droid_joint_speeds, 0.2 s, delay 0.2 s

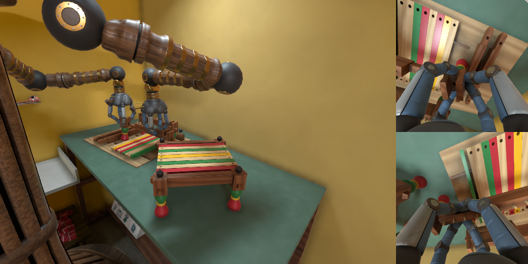R joints 52 74 -104 125 66 -90 66, 532 -178 138, 3 -4 -100, 99 15 2, 18, tips 0 -21 175, 12 -15 171, -6 17 173, -19 10 174. L joints 40 62 -90 108 63 -99 24, 614 98 131, 0 0 -100, -74 68 0, 31, tips 0 19 170, 33 7 176, -8 -32 176, -14 5 168. Torso joints 387. Base. Camera -312 -667 517, 89 27 -37, 31 -95 3

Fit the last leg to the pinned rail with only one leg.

[0.00, 0.00, 0.00, 0.00, 0.00, 0.00, 0.00, 0.98, 0.000, 0.000, 0.000, 0.000, 0.000, 0.000, 0.000, 0.000, 0.000, 0.000, 0.000, 0.000, 0.00, 0.03, 0.01, 0.01, 0.04, -0.01, -0.12, 0.92, 0.000, 0.000, 0.000, -0.005, -0.004, -0.005, 0.005, 0.000, -0.005, -0.007, -0.006, 0.005, 0.000, 0.000, 0.000, 0.00]
